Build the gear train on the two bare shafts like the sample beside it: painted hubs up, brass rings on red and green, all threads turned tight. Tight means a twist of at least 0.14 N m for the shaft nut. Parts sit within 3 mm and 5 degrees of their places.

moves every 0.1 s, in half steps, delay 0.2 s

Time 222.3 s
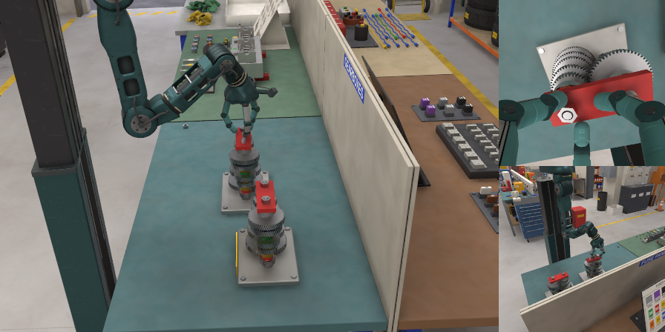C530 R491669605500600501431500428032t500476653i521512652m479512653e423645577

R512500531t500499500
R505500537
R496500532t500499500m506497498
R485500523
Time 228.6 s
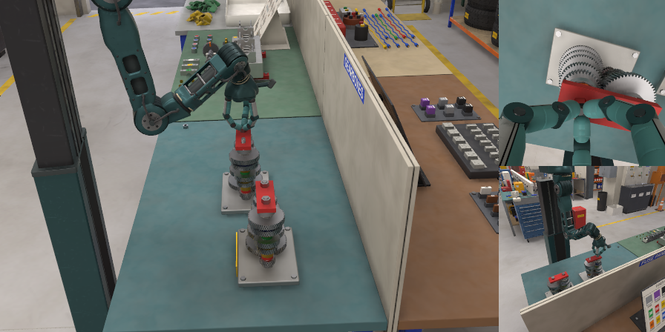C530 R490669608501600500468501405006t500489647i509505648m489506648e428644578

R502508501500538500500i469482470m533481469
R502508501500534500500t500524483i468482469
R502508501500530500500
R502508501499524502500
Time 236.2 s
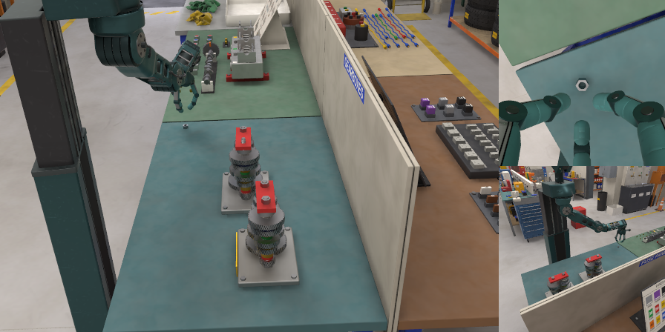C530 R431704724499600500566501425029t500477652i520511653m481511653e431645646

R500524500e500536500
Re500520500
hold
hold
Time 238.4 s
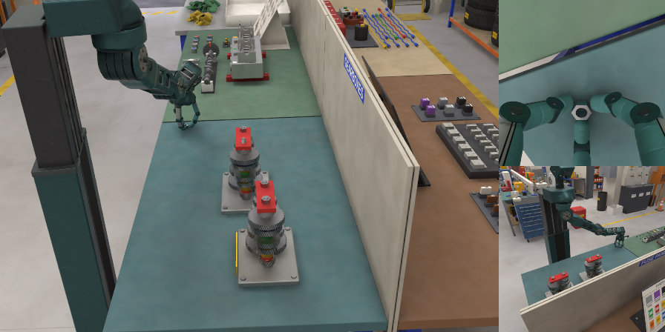C530 R431721724500600500566500425020t500481652i515509653m485509653e431650647

Rt500502499i498499499m502499499
Rt500506496i491495495m508495495
Rt500511494i486492491m514492491
Rt500513493i483490490m516491490
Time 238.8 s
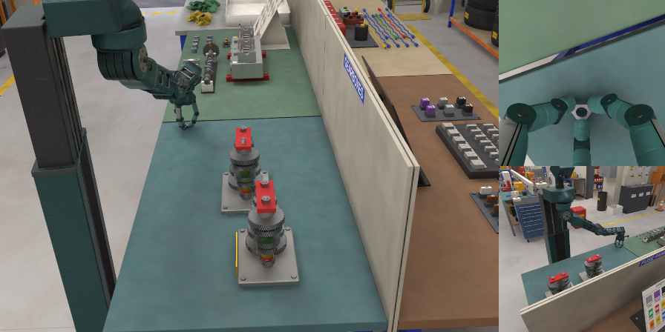C530 R431721724500600500566500425016t500483653i514508653m486508653e431650647

Ri484491491
Rt500512494
hold
hold
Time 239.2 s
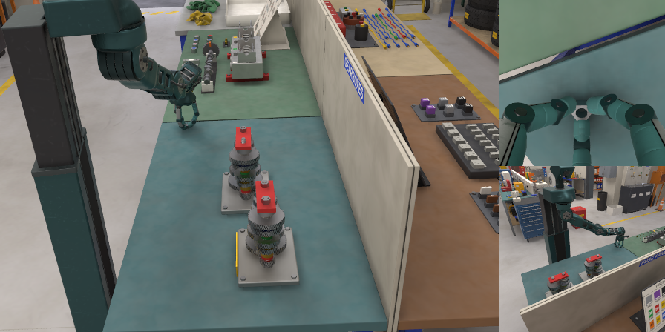C530 R431721724500600500566500425014t500485652i513507652m487508652e431650647

R501488498
R504474495500502500500
R510472486500508500500
R517482472500512500500
R526492456500516500500
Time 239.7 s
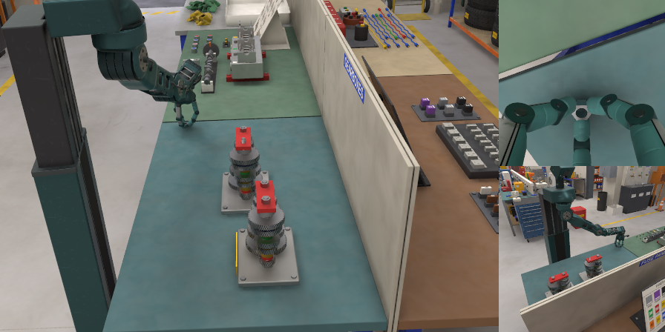C530 R432717723500600500564500423014t500485652i513507652m487508652e431654644

R532498443498522499500
R534496435498524499500
R534492429500526500500
R537492419500530500500
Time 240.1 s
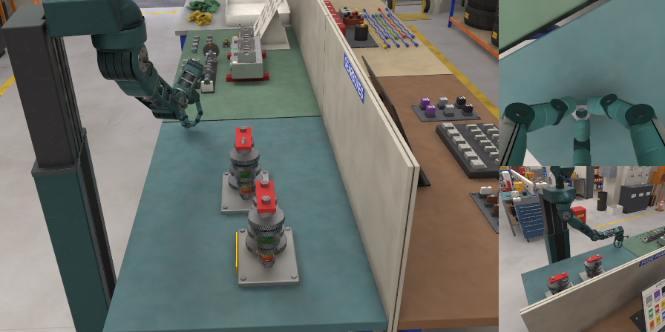C530 R437716713501600500554500416014t500485652i513507652m487508652e431667632

R540492410500532500500
R544492405500534500500
R545490399498536499500
R544488396498538499500
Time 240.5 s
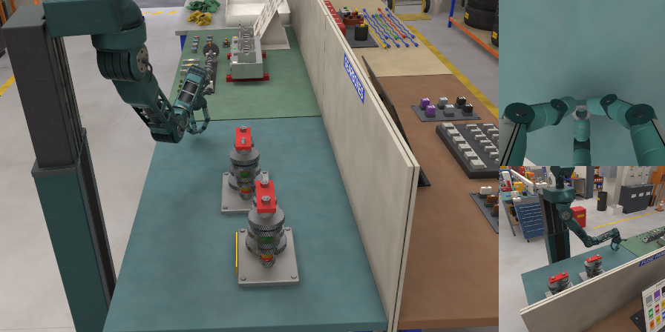C530 R446714694500600501533501406014t500485652i513507652m487508652e431679615

R541488398498538499500
R538488401498536499500
R536490409498532499500
R528492429498526499500
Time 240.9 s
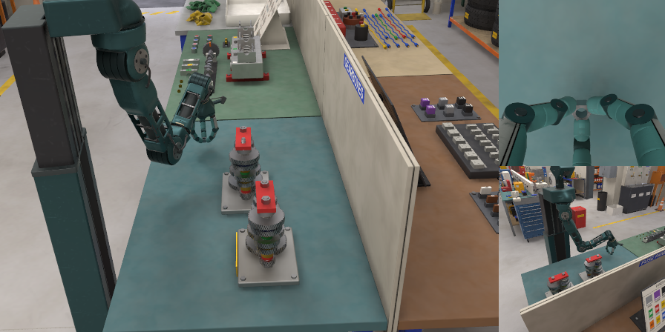C530 R455712671500600500505500400014t500485652i513507652m487508652e430685599

R521494452498518499500
R511498476
hold
hold
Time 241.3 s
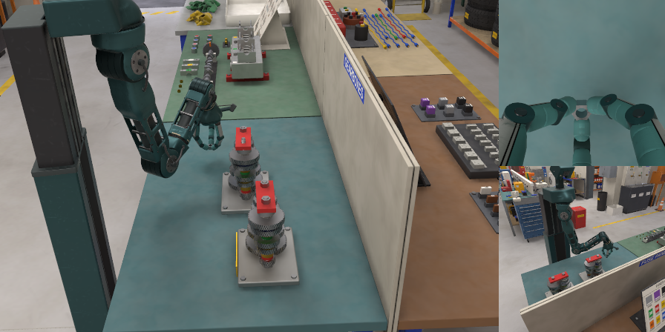C530 R460710657500600500488500401014t500485652i513507652m487508652e428687592

hold
hold
R500496500
R500488500e499488498
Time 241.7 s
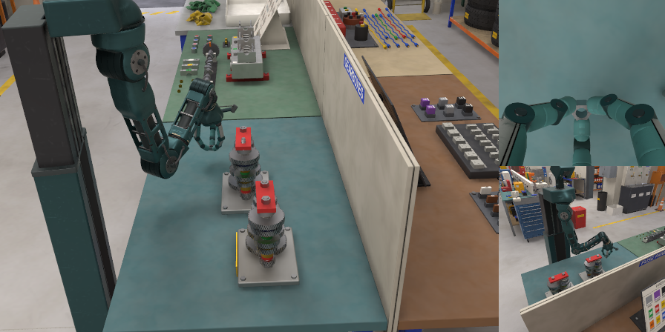C530 R460710657500600500488500401014t500485652i513507652m487508652e428687593

R500478500e499476498
R500468500e499466498
R500458500e500460500
R500446500e503456503
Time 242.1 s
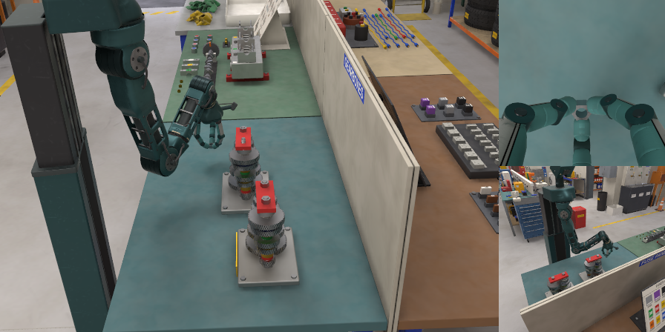C530 R460706657500600500488500401014t500485652i513507652m487508652e428683593

R500448500e501458502
R500456500e500460500
R500460500e498460499
R500460500e499460498
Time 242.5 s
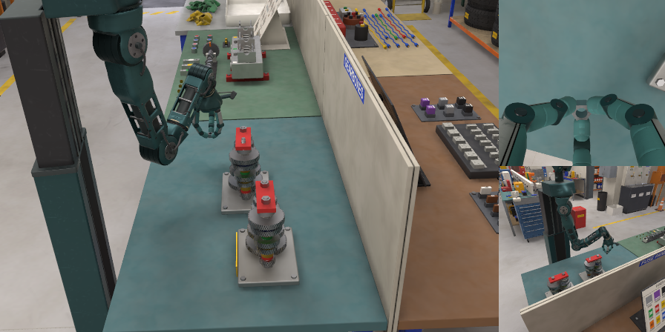C530 R460695657500600500488500401014t500485652i513507652m487508652e429673593

R500458500e498458499
R500458500e498458499
R500458500e498458499
R500460500e499458498
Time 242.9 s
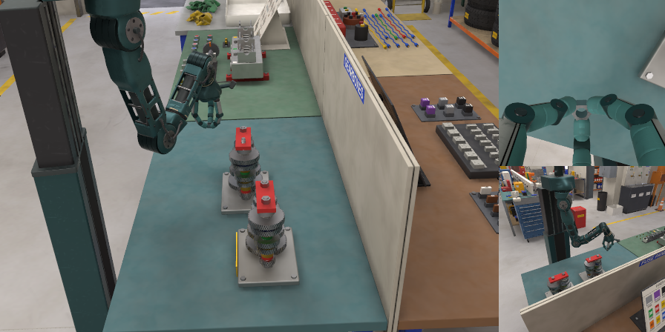C530 R460685657500600500488500401014t500485652i513507652m487508652e429664593

R500458500e500458500
R500456500e500460500
R500456500e500460500
R500460500e499460498
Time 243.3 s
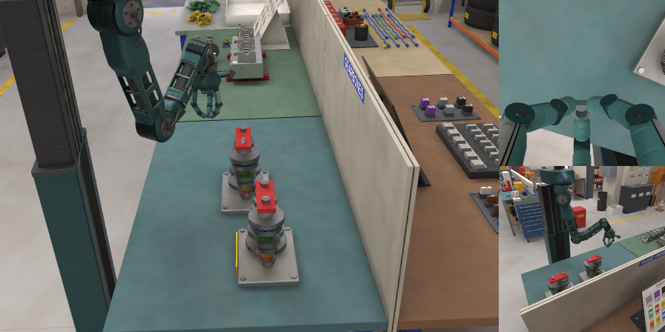C530 R460677657500600500488500401014t500485652i513507652m487508652e429655593

R500460500e499460498
R500464500e499460498
R500472500e496462493
R500482500i484490490e496474493
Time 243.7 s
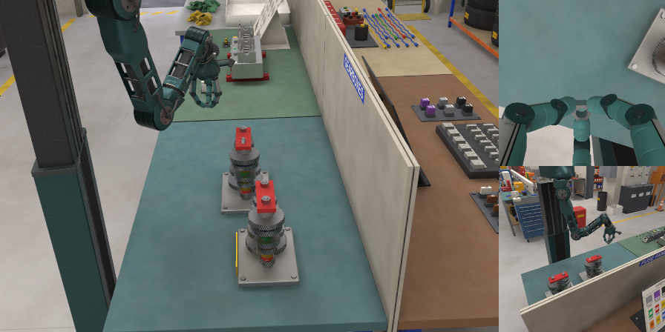C530 R460668657500600500488500401014t500485652i513507652m487508652e429645593

hold
hold
hold
hold
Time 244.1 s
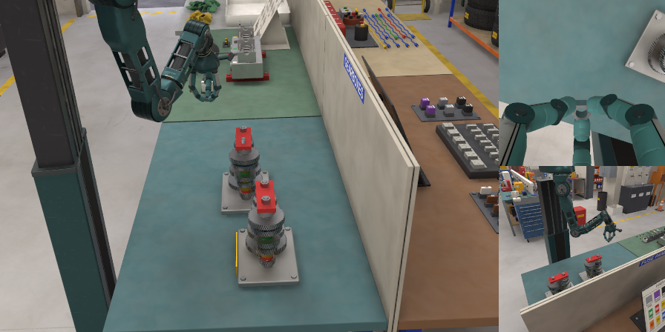C530 R460665657500600500488500401014t500485652i513507652m487508652e428642592

R511496476500510500500
R523494451500518500500
R535494425502526501500
R545492407500532500500
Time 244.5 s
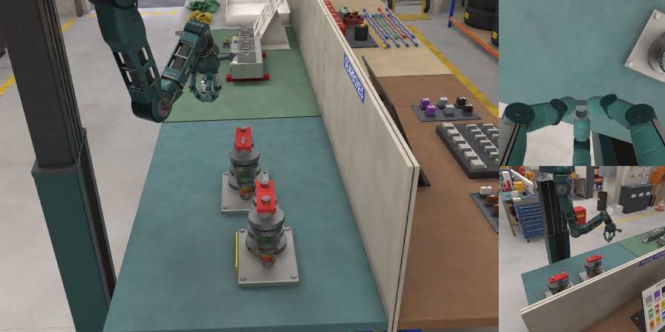C530 R463664652500600500481500402013t500485652i513507652m487508652e427643590

R548490397500536500500
R548490397500538500500
R546492395498540499500
R546492395498540499500
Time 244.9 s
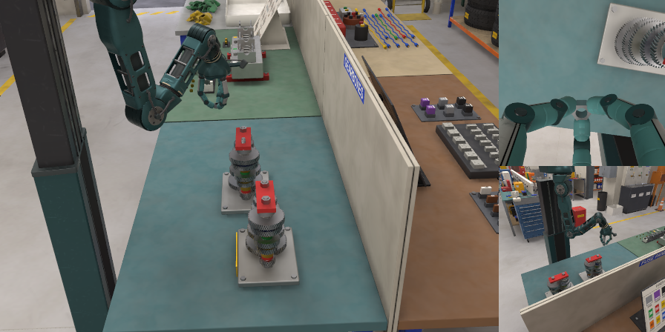C530 R472663634500600501459501409013t500485652i513507652m487508652e424644581

R545492394498540499500
R545492392498538499500
R544494396498538499500
R541498406498536499500
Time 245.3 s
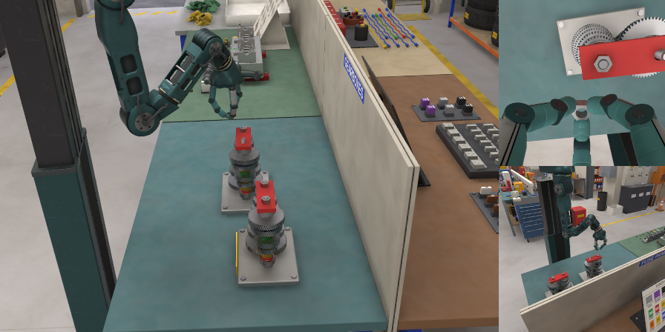C530 R481661611500600501434501425013t500485652i513507652m487508652e422644577

R532506428496528499500
R520510454496518499500
R509508478498508499500
hold
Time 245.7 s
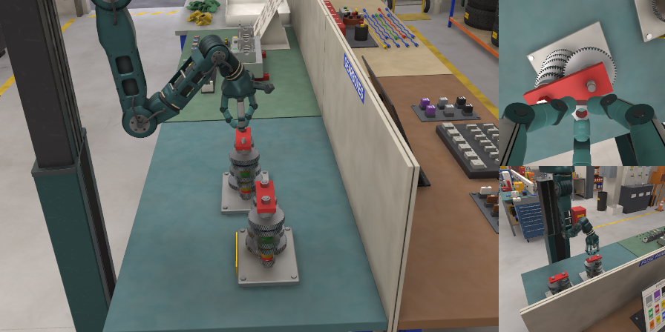C530 R489662592500600501418501443013t500485652i513507652m487508652e422644576

hold
hold
hold
hold
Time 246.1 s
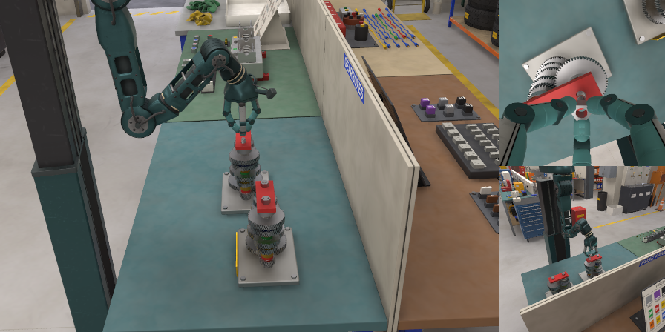C530 R490662591500600500417500444013t500485652i513507652m487508652e422644576

R502498501
hold
hold
hold
R500512500
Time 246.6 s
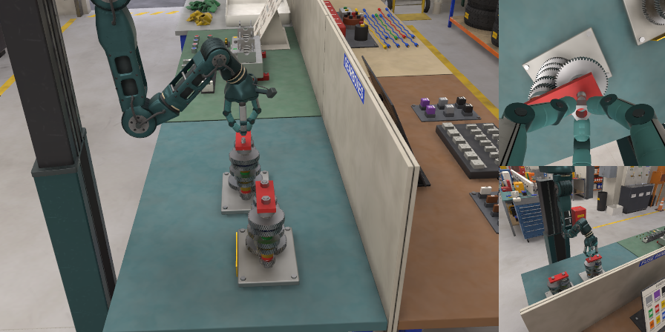C530 R490662591500600500417500444013t500485652i513507652m487508652e423644576

R500526500
R500524500
R500516500
R500512500
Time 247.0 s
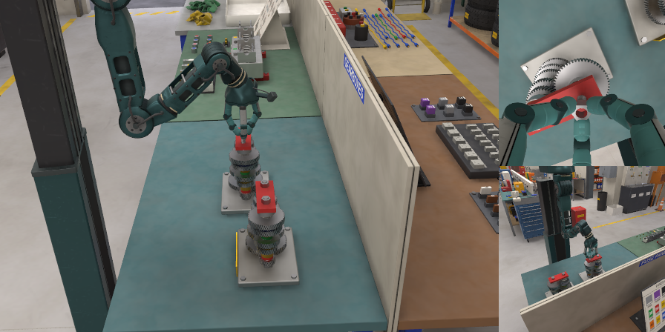C530 R490666591500600500417500444013t500485652i513507652m487508652e420644576

R500510500
R500506500
hold
hold
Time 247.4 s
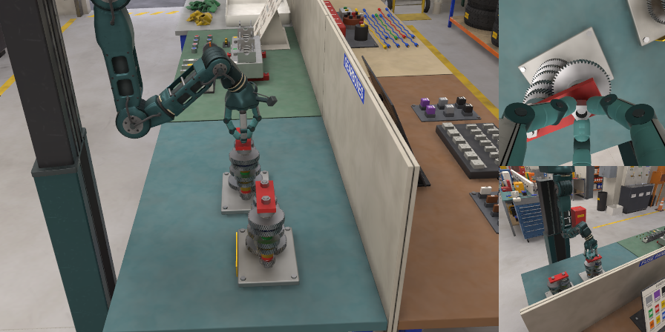C530 R490668591500600500417500444013t500485652i513507652m487508652e419644576

Rt500506497i492495495m508495496
Rt500501500i499500500m501500500
Rt500499500i501500500m499500500
Rt500498500i501501500m499501500
Rt500498500i502501500m499501500
Rt500497500i502501500m498501500
Rt500495500i506503500m494503500
Rt500495500
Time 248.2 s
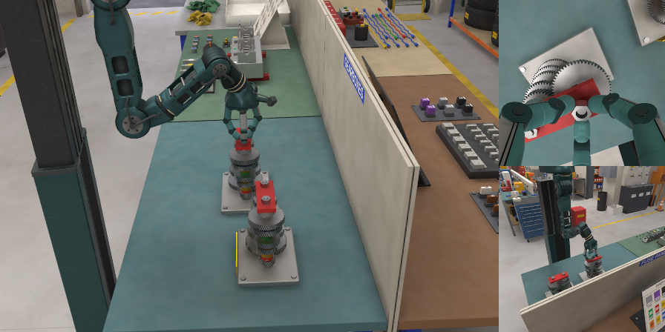C530 R490668591500600500417500444020t500481652i515509652m484509652e419644576

hold
Ri502501500
R507500504t500499500
R521500515
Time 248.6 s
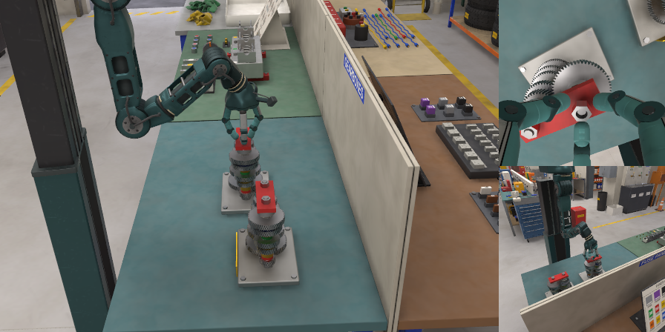C530 R490668591500600500417500444031t500476652i520512652m479512652e419644576

R518500522
R496500520
R478500512
R468500503
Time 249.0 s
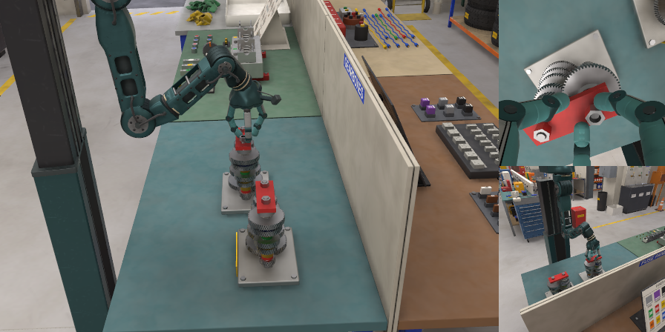C530 R492668594500600500417500444033t500476652i522513653m479512652e421644576

R464500493
R469500484i494496498
R484500476499500502500i494497498
R498502472i498499500
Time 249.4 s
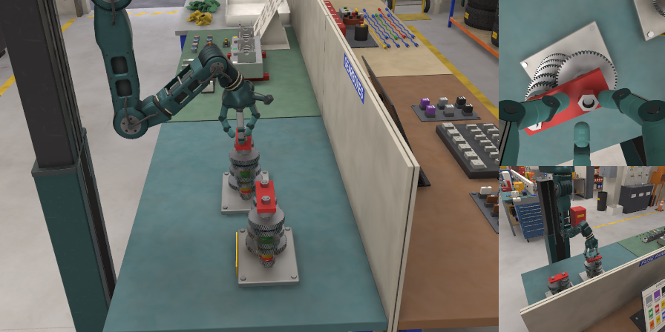C530 R486668593501600500417501444033t500476652i522513653m479512652e415644575

R513502471i500500501
R521502471
R526502477t500506499
R528500490t500506499
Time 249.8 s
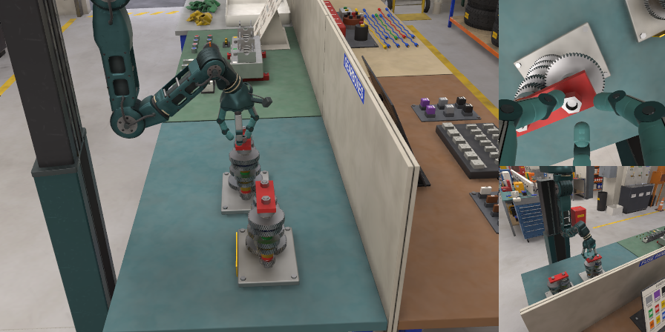C530 R488668588500600500417500444035t500471653i521512653m479512652e417644576

R525500508
R521500521t500499500
R515500532t500499500
R510500535t500499500m504497499
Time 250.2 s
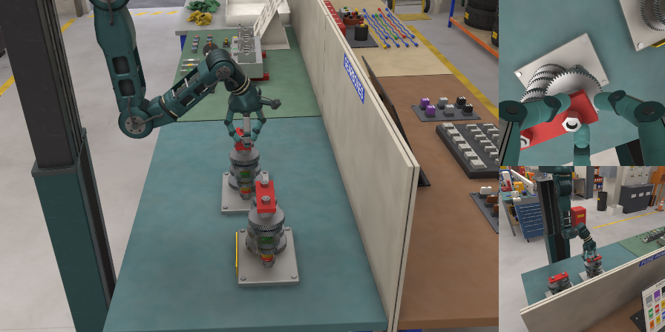C530 R492668588499600500417499444034t500477652i521512653m475514653e422644576

R498500529m506497498
R483500522
R473500513m501499500
R466500502i499500499
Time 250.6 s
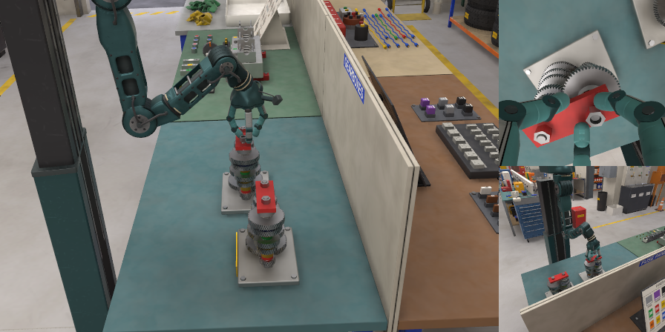C530 R492668595500600500417500444033t500476653i523513654m480512652e421644576

R464502493m499500500
R471500485i494497497
R485500479i495497498
R498500472i499499499
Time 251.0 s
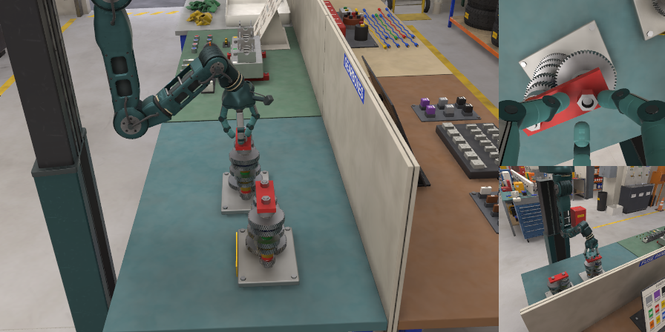C530 R486668593500600500417500444032t500476653i522513653m479512652e415644575

R511502470i500500501
R521502471
R526502477t500506498
R528500490t500506498
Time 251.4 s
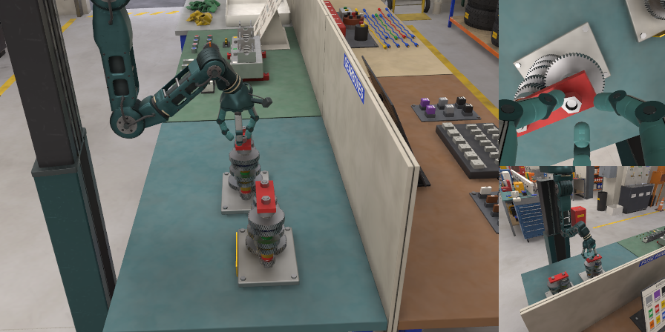C530 R488668588500600500417500444035t500471654i521512653m479512652e417644576

R527500508
R523500522t500500501
R515500532t500499501
R509500534m505497499
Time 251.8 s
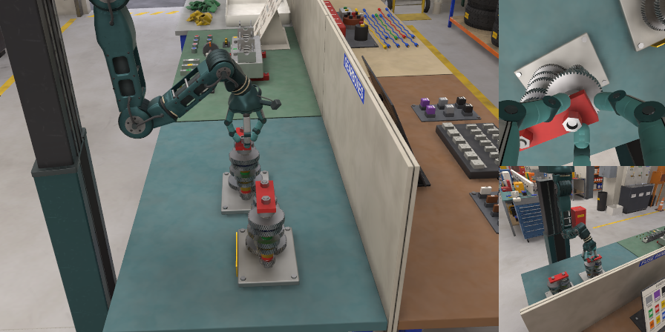C530 R493669588499600500417499444034t500477652i521512653m475515653e422644576

R498500529m506496499
R483500522
R473500513m501499500
R466500502m499500500
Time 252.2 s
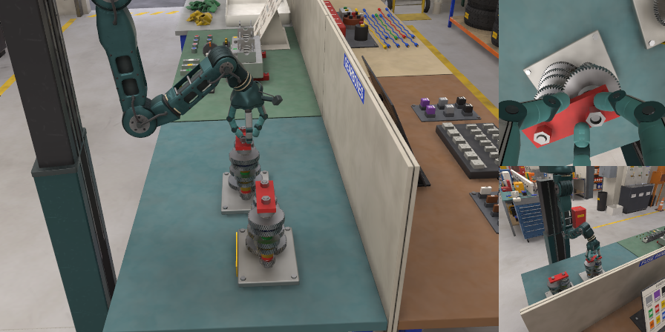C530 R492669594500600500417500444032t500476653i522513653m480512652e421644576

R464502493i496498498
R471500485i494497498
R485500479i495497498
R498502472i499499500
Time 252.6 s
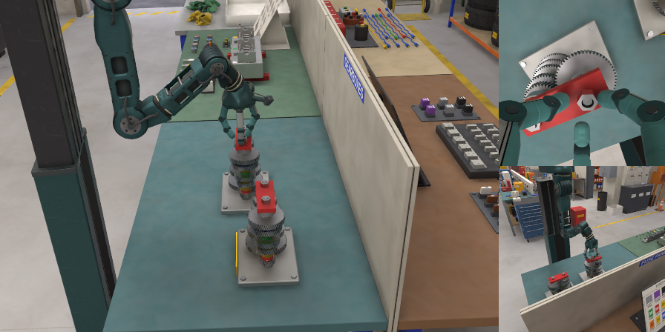C530 R486669593500600500417500444032t500476653i522513653m479512653e415644575

R511502470
R521502471t500503499
R526502477t500506498i501500500
R528500490t500506498
